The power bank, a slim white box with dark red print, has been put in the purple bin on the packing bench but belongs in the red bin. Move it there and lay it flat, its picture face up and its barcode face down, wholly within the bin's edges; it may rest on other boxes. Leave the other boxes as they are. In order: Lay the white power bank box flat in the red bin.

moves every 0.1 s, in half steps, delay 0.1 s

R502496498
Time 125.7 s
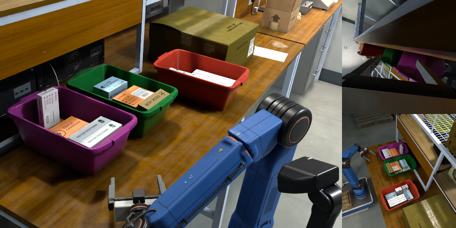C531 R490700481488520597401506486128

R502482494494498506500
R500458488482496516493
R498428482469494529500
R496402476457492539496
R492388476453494547500
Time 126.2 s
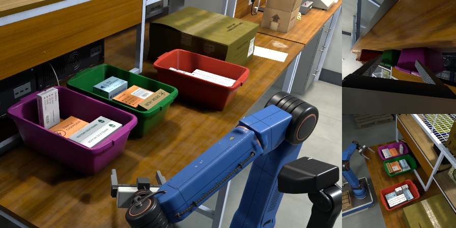C531 R490690478481533592402489484117

R484388482451498551496
R472396495451506551500
R464404507453512551500
R454416521455522549500
R445430535457530547496
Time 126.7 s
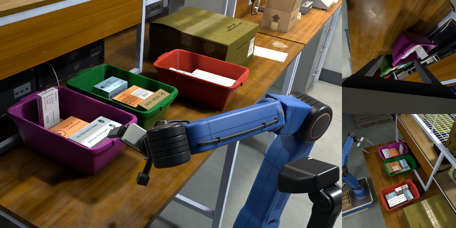C531 R483663477463558573418443504113

R435446547461538543500
R429462559463546537500
R421476570463550533500
R418486576465552531500
R418492580465552531500
